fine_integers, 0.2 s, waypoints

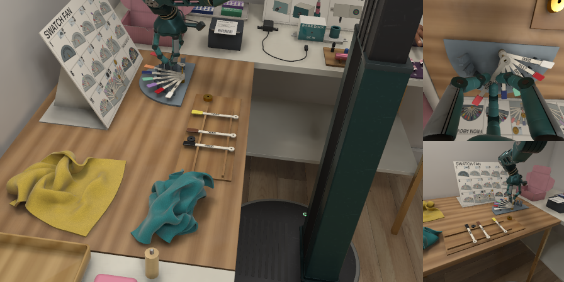R 452 -168 72, 0 0 -100, 45 89 0, 11, tips 0 -15 152, 12 7 152, -11 7 152. Base. Camera 196 1151 766, 6 -80 -60, -99 -13 7
45201,-16793,7243,-7257,-30563,31,1128,0,-1496,15231,1193,689,15152,-1133,654,15217,0,0,0

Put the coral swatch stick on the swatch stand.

45203,-16797,6835,-7248,-30562,28,0,0,-901,14951,1084,284,15065,-932,253,15089,1,-2,4
